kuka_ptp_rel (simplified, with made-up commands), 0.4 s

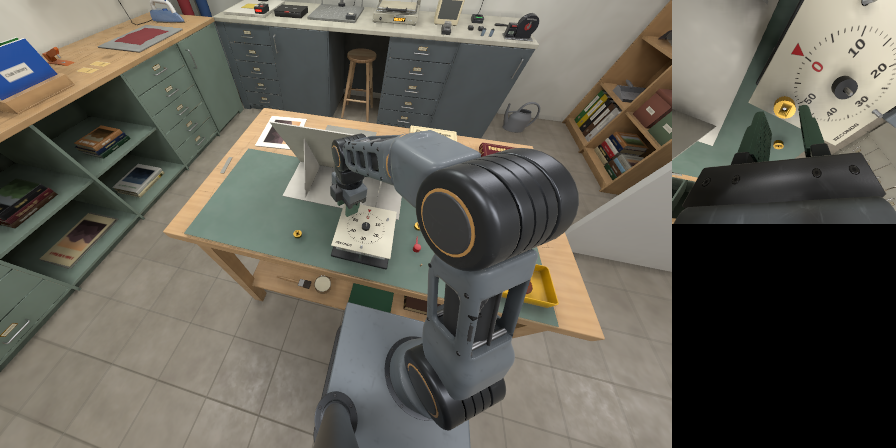R joints -35 19 104 0 57 82, 418 254 119, 0 0 -100, -72 -69 0, 36. Torso joints 474. Camera 9 184 630, 55 14 -83, 25 -97 0

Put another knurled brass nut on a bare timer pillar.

PTP_REL {A1 -8.73, A2 3.21, A3 -2.39, A4 -0.04, A5 -1.03, A6 -11.59}
